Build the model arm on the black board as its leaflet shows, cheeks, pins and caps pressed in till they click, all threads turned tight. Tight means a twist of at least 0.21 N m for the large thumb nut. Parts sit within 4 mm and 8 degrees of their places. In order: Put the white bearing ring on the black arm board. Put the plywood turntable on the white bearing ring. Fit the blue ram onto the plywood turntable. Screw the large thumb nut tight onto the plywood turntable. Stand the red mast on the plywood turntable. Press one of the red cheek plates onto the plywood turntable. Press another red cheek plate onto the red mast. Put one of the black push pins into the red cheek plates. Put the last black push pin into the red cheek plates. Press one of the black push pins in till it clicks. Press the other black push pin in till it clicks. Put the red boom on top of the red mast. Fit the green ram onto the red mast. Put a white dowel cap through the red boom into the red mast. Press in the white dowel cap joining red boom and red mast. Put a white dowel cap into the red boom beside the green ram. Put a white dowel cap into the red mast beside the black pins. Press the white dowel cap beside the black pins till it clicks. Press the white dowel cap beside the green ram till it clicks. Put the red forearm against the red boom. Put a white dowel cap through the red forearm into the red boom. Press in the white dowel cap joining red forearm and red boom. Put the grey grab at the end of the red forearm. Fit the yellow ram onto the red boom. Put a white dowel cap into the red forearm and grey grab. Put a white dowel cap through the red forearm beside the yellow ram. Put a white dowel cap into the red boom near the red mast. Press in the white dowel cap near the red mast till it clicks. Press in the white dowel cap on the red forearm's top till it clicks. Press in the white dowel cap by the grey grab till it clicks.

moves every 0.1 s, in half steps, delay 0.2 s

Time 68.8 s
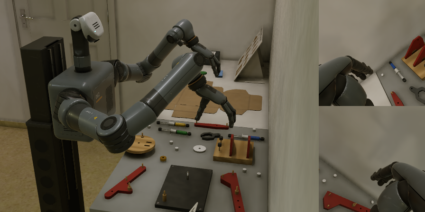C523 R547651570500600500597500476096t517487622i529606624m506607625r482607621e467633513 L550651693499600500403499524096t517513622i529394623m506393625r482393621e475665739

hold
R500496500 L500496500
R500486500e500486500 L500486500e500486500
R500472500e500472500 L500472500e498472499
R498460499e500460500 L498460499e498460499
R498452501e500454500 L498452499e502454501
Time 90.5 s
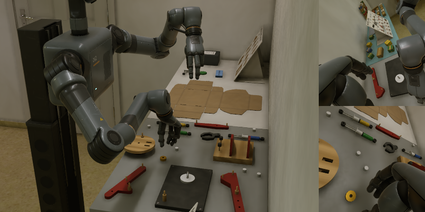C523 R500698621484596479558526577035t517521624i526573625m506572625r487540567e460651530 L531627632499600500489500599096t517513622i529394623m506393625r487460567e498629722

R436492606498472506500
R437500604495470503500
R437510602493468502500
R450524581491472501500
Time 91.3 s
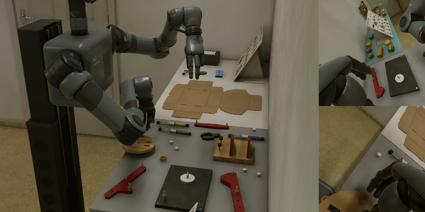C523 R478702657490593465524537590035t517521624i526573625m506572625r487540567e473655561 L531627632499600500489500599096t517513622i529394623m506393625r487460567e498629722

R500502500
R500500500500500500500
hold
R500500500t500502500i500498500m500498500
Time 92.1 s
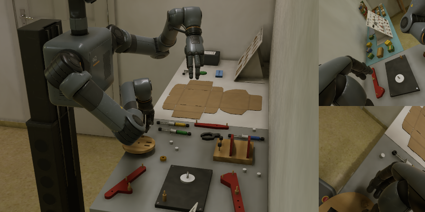C523 R478706658490593465523536590030t517524624i526571624m506570624r487540566e472655563 L531627632499600500489500599096t517513622i529394623m506393625r487460567e498629722

R500516500t500499500i500501500m500500501r500500501
R498506499t500501500i500500501m500499500
Rt500498501i500500501m500501501
R500500500
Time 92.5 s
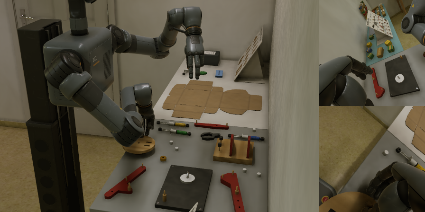C523 R478710658490593465523536590027t517526623i526570624m506569625r487540567e471656563 L531627632499600500489500599096t517513622i529394623m506393625r487460567e498629722

Rt500501500i500497500m500498500
R500500500t500506500i499494500m500494500
R500502500
Ri499494500m500494500
R500498500t500502499i500498499m500498499
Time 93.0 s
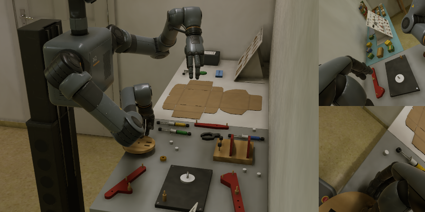C523 R478711658491593465523536590022t517527624i525566625m506565625r487540567e471656563 L531627632499600500489500599096t517513622i529394623m506393625r487460567e498629722

Rt501510497i500495498m500496498r500500498
Rt501518494i499492497m500493496r500500497
Rt502521493i499491497m500491496
Ri499491497r500500497
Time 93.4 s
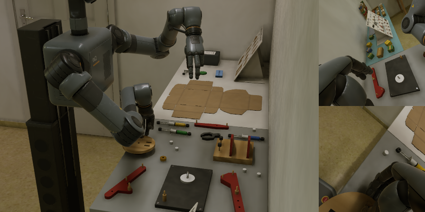C523 R478710658490593465523536590018t517529623i525563624m506563624r487540566e471656563 L531627632499600500489500599096t517513622i529394623m506393625r487460567e498629722

Rt502518494r500500497
Rr500500497
Rr500500497
hold
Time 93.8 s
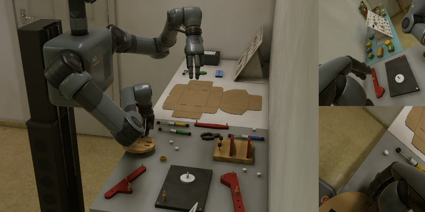C523 R478710658491593465523536590016t517531623i525563624m506563624r487540562e471656563 L531627632499600500489500599096t517513622i529394623m506393625r487460567e498629722

Rr500500497
R500484500
R501464498
R504444487504486501500r500501499e520478483
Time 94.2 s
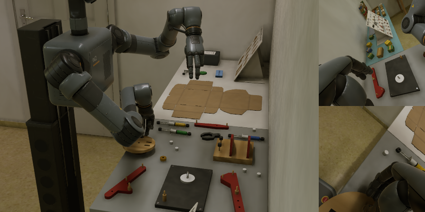C523 R478710658490593465523536590016t517531623i525563624m506563624r487540559e471656563 L531627632499600500489500599096t517513622i529394623m506393625r487460567e498629722

R509432471506468502500
R518440443507454504500
R528458415507446504500r500501499
R536476398508444502500
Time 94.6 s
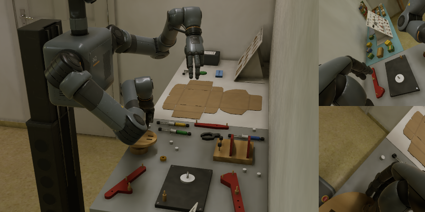C523 R479699655494594467512534593016t517531623i525563624m506563624r487541558e475652559 L531627632499600500489500599096t517513622i529394623m506393625r487460567e498629722

R537486392508444502500
R540490389506444502500
R540490391504446499500
R540488391502446499500
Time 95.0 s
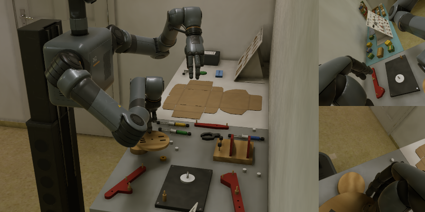C523 R488693631507596474467527591016t517531623i525563624m506563624r487542557e473641534 L531627632499600500489500599096t517513622i529394623m506393625r487460567e498629722

R542488390501446498500
R544488390501444496500
R544488390499444496500
R542498398495442494500
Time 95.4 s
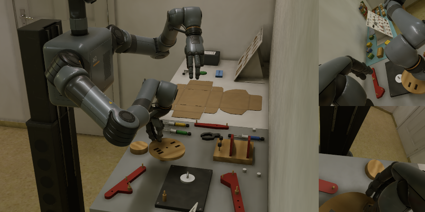C523 R496691610517597481437525574016t517531623i525563624m506563624r487542557e469633523 L531627632499600500489500599096t517513622i529394623m506393625r487460567e498629722

R538514409494442492500
R531534432494450492500
R520552456494462494500
R509552478495478496500
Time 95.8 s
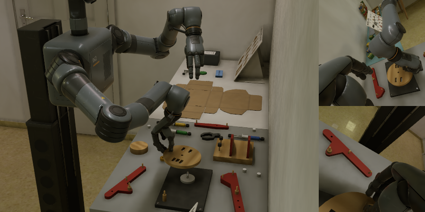C523 R505692588528596491413529540016t517531623i525563624m506563624r487542557e465626515 L531627632499600500489500599096t517513622i529394623m506393625r487460567e498629722

R502540494496492499500
R500522500
R500510500
hold
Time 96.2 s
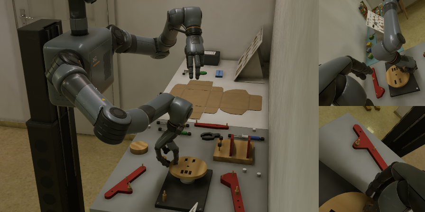C523 R508703582531595493408532523016t517531623i525563624m506563624r487542557e465628517 L531627632499600500489500599096t517513622i529394623m506393625r487460567e498629722

hold
hold
R500500500501500498500
R498502499
R498502499502502499500
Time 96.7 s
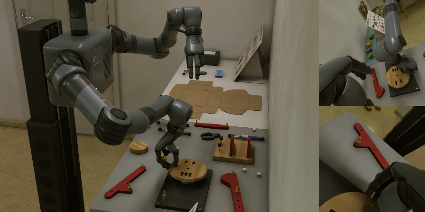C523 R508703582532595493408532523016t517531623i525563624m506563624r487542557e465629517 L531627632499600500489500599096t517513622i529394623m506393625r487460567e498629722

R498502499
R500504500501500498500
R500504500
R500504500
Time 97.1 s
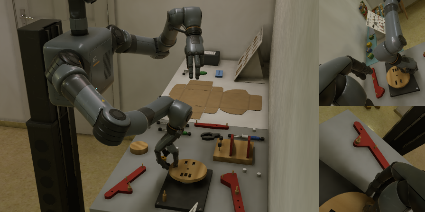C523 R508704582532594494409533524016t517531623i525563624m506563624r487542557e464629516 L531627632499600500489500599096t517513622i529394623m506393625r487460567e498629722

R500504500
hold
hold
R500500500
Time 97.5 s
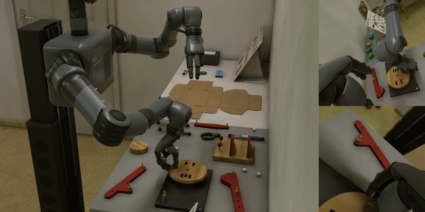C523 R508705582533594494409533524016t517531623i525563624m506563624r487542557e464629516 L531627632499600500489500599096t517513622i529394623m506393625r487460567e498629722

R500504500
R498508501
R498508501
R500508500
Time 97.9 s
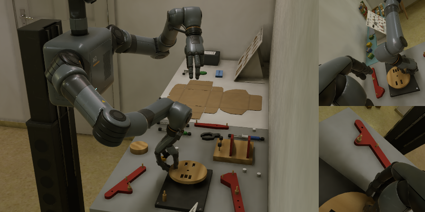C523 R508706582533594494409533524016t517531623i525563624m506563624r487542557e464630516 L531627632499600500489500599096t517513622i529394623m506393625r487460567e498629722

R501510498
R500510500
R500510500
R500510500
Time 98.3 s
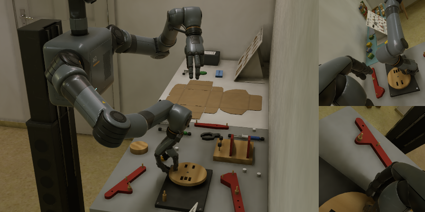C523 R508709582533594494409533524016t517531623i525563624m506563624r487542557e464631517 L531627632499600500489500599096t517513622i529394623m506393625r487460567e498629722

R498508499
R498508499
R500508500
R500506500
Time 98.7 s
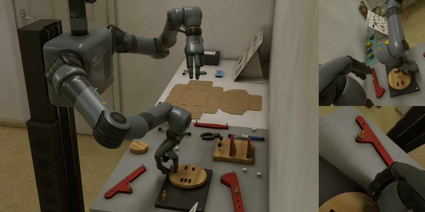C523 R508711582533594494409533524016t517531623i525563624m506563624r487542557e464632517 L531627632499600500489500599096t517513622i529394623m506393625r487460567e498629722

hold
hold
R500502500t502514496i499492498m500492497r500501500
Rt501506499i500497500m500497499
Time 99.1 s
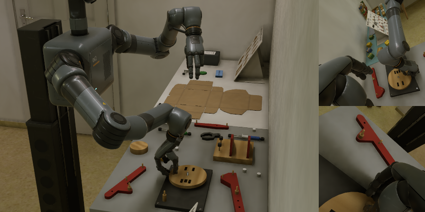C523 R508712582533594494409533524015t517531623i525563624m506563624r487542557e464632517 L531627632499600500489500599096t517513622i529394623m506393625r487460567e498629722

Rt500499500i500501500m500501500r500499500
Rt500498500i500502500m500502500r500499500
Rt500498500i500503500m500503501
Rt500497500i500503500m500503500
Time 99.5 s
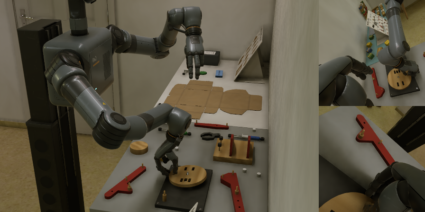C523 R508712582533594494409533524017t517530623i525563624m506563624r487542557e464632517 L530627632499600500489500599096t517513622i529394623m506393625r487460567e498629722

Rt500495500i500505500m500506500
Rt500492500i501507500m500508500r500499505
Rt500492500r500498506
Rt500496500m500503500r500498506
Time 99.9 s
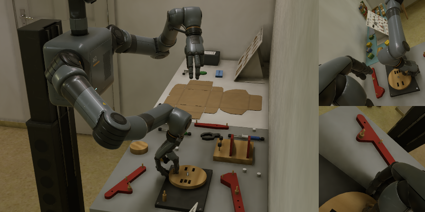C523 R508712582533594494409533524028t517525623i526569624m506570624r487541558e464632517 L531627632499600500489500599096t517513622i529394623m506393625r487460567e498629722

Rr500500505
Rr500501504
hold
hold
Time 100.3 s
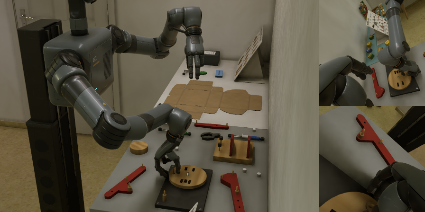C523 R508712582533594494409533524035t517521623i526572624m506573624r487540565e464632517 L531627632499600500489500599096t517513622i529394623m506393625r487460567e498629722

R500478500r500500501
R500454500500502500500
R502434499504510499500
R506426500507522498500
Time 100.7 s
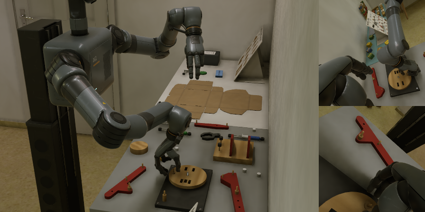C523 R508708582533594494409533524035t517521623i526572624m506573624r487541567e464632517 L531627632499600500489500599096t517513622i529394623m506393625r487460567e498629722

R517442499512538495500
R527466500518550495500
R534482500521556494500
R540490498521558494500
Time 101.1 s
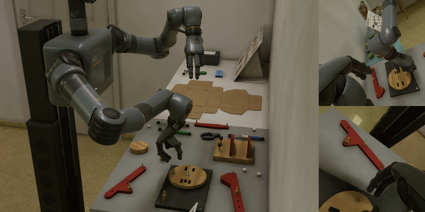C523 R511695582534594493417533545035t517521623i526572624m506573624r487540567e461626513 L530627632499600500489500599096t517513622i529394623m506393625r487460567e498629722

R540492498521558492500
R542492498521556492500
R540492500521556492500
R540492498522556490500
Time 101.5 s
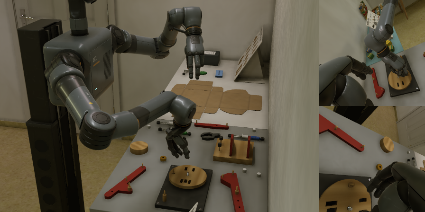C523 R521692582535593492452525584035t517521623i526572624m506573624r487540567e454629509 L531627632499600500489500599096t517513622i529394623m506393625r487460567e498629722

R540492498522556490500
R538490499522556490500e475514494
R537488501522556490500
R535488500522552490500
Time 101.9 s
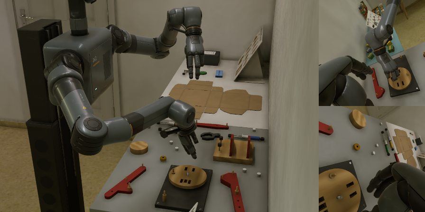C523 R530690582538592491495512599035t517521623i526572624m506573624r487540567e448632507 L531627632499600500489500599096t517513622i529394623m506393625r487460567e498629722

R529488501517542491500
R521490500512532493500
R510494501507520496500
R504500501503508497500
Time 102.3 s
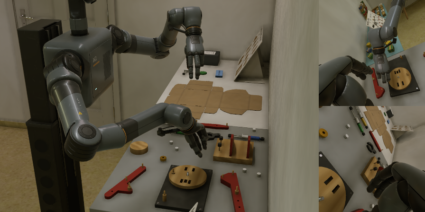C523 R536688582539591490528498596035t517521623i526572624m506573624r487540567e443638508 L531627632499600500489500599096t517513622i529394623m506393625r487460567e498629722

hold
R500500500
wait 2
B502500504
B508500516
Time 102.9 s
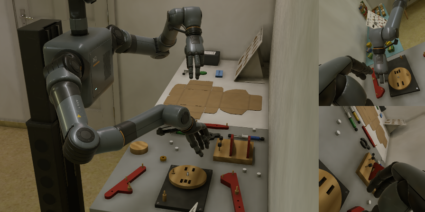C523 R537688582540591490532496595035t517521623i526572624m506573624r487540567e442639509 L531627632499600500489500599096t517513622i529394623m506393625r487460567e498629722

B517500533
R505502504 B525501549
L509504505 B531502560
B535502566
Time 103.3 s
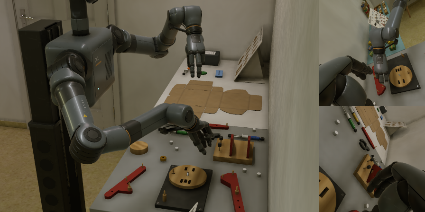C523 R544687588541591493526496597035t517521623i526572624m506572624r487540567e459639510 L534627638500600500483500599096t517513622i529394623m506393625r487460567e496629728

R501500502 L499500504 B536502567
B534502565
B531502558
B525501546
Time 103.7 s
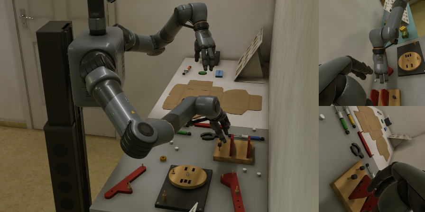C523 R565688614541591501506496600035t517521623i526572624m506573624r487540567e498639520 L546627661499600500463500593096t517513622i529394623m506393625r487460567e489629740

B517501531
L497498497 B508501515
R494496494 L495496494
hold
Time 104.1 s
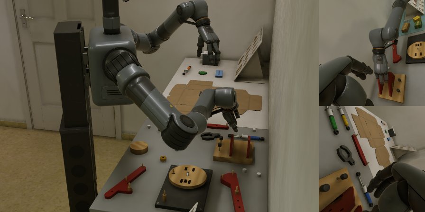C523 R575688631541591506493497600035t517521623i526572624m506573624r487540567e515639527 L550627675499600499452500588096t517513622i529394623m506393625r487460567e485629746

hold
L502502501
hold
hold
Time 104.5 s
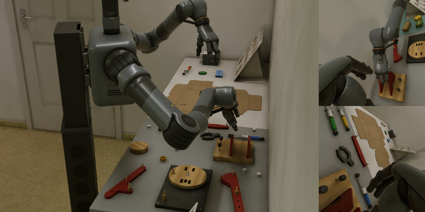C523 R575687631541591506493496600035t517521623i526572624m506572624r487540567e516639527 L550627675499600500452500588096t517513622i529394623m506393625r487460567e485629746

hold
R515502519499506510500 L500520494500512500500 B500500500
R536508545500514521500t500504500i500496500m500496500 L505544491500526500500
R555516567499520531500 L514566490500536500500
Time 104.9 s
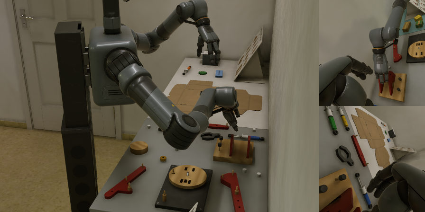C523 R575688631540591506494496600035t517521623i526572624m506572624r487540567e517640530 L550627675500600500453500588096t517513622i529394623m506393625r487460567e485630746

R561524580498522535500t500500501i500499500m500499500 L514576488499540502500
R560532583501522532500t500504500i500499500m500499500r500500499 L508564488499536502500
R553544579502518526500t500500501r500499500 L504546489500528500500
R545558570502516520500t500504500i500498500m500498500r500500499 L500524492501516498500
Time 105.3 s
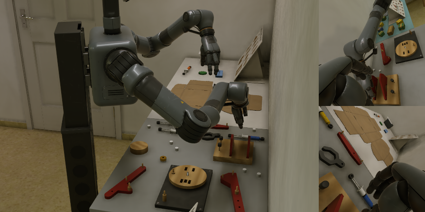C523 R587692647518598500509498600030t517523623i526569624m506570624r487540567e530642552 L552642672498600499479500598096t517513622i529394623m506393625r487460567e487635742

R542568559502514515500t501511498i500494499m500494499r500500498 L501510498501506498500
R533562544501512511500t500500499i500500501m500500501r500500501
R523550528500508506500t500497500i500501500r500500501
R512530514499504502500
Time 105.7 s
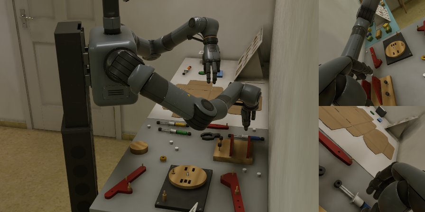C523 R596706661502600500521500598019t517530623i525566624m506566624r487540565e534643574 L552647671499600500489500599096t517513622i529394623m506393625r487460567e488637741

R503512503500502500500i500501500m500501500
hold
hold
hold
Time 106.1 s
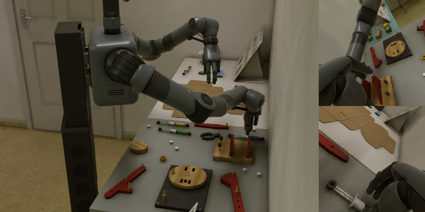C523 R598711664499600500524501597027t517525623i525568625m506568625r487540567e534643579 L552647671499600500489500599096t517513622i529394623m506393625r487460567e488637741

L500500500
R500504500t500502501i500498500m500498500
R502518501t500505499i500497499m500497499
R502532501t500502500i500498500m500498500
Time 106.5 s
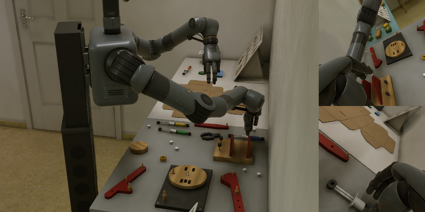C523 R598711664499600500524501597027t517525623i525568625m506568625r487540567e534643579 L552647671499600500489500599096t517513622i529394623m506393625r487460567e488637741

R499534502
R500528500
R500516500
hold
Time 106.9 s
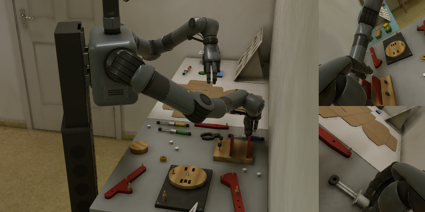C523 R598718664499600500524500597022t517528623i525566625m506566625r487540567e533645583 L552647671499600500489500599096t517513622i529394623m506393625r487460567e488637741

hold
hold
Rt500502500i500497500m500497500
Rt500504500i499494500m500495500
Rm500494500
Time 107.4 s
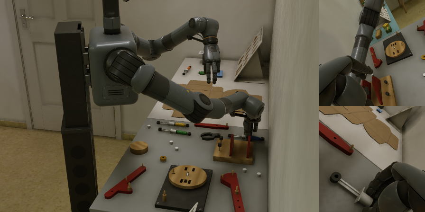C523 R598719664499600500524500597022t517528623i525566625m506566625r487540567e532645584 L552647671499600500489500599096t517513622i529394623m506393625r487460567e488637741

Rt500504500i499494500m500494500
Rt500501499i500498499m500499499
R500500500t501511497i500494498m500496498r500500499
Rt502521493i499491496m500492495r500500497
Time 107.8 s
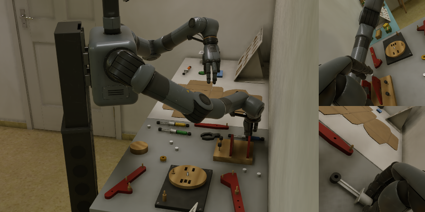C523 R598719664499600500524500597015t517529624i525561625m506561625r487540567e532645584 L552647671499600500489500599096t517513622i529394623m506393625r487460567e488637741

Rt503526490i499487495m500489494
Rr500500497
Rt503525491m500489495r500500497
Rr500500497
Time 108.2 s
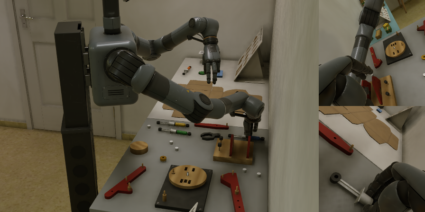C523 R598719664499600500524501597012t517532623i525560624m506560624r487540564e532645584 L552647671499600500489500599096t517513622i529394623m506393625r487460567e488637741

Rr500500497
R500496500
R500478500r500501497
R499454498500498500500
